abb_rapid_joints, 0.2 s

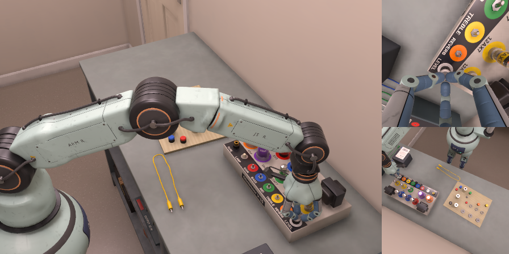R joints 28 58 51 1 64 -30, 591 -327 86, 2 -4 -100, 100 2 2, 7, tips 0 -10 144, 8 4 144, -13 8 146. Torso joints 308. Base. Camera 84 -777 951, 32 68 -66, 89 -46 -4
MoveAbsJ [28.2,58.1,51.5,1.4,63.9,-29.9], vmax, fine, tool0;
g_MoveTo 7.5;
Set_thumb [0.0,-10.2,143.5];
Set_index [8.5,4.4,143.7];
Set_middle [-13.4,7.9,146.4];
Set_torso [308.4];
Set_base [0.0,0.0,0.0];

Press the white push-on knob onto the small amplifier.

MoveAbsJ [27.7,56.5,53.5,1.3,63.4,-29.5], vmax, fine, tool0;
g_MoveTo 43.6;
Set_thumb [0.0,-34.4,149.9];
Set_index [33.0,19.3,149.2];
Set_middle [-19.8,11.4,146.4];
